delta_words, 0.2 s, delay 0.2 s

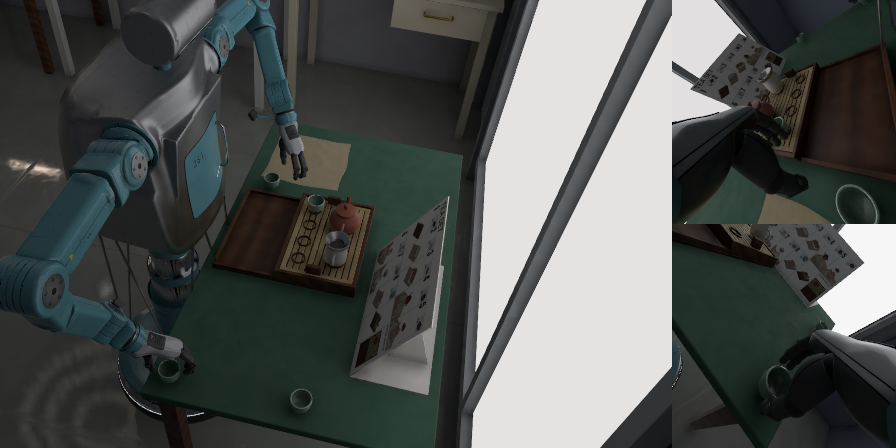R -287 1237 741, 0 100 0, 100 0 5, 62, tips 15 8 125, 21 85 125, 4 85 125. L -44 1158 1378, 0 100 0, -55 0 84, 62, tips 16 -8 124, 21 -85 125, 4 -85 125. Base. Camera 1280, 6 71 70, 100 -8 0

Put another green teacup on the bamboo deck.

R down 8 tipaway 0 close 6t500504500i500496500m500496500 L right 0 open 1t500500500i500500500m500500500
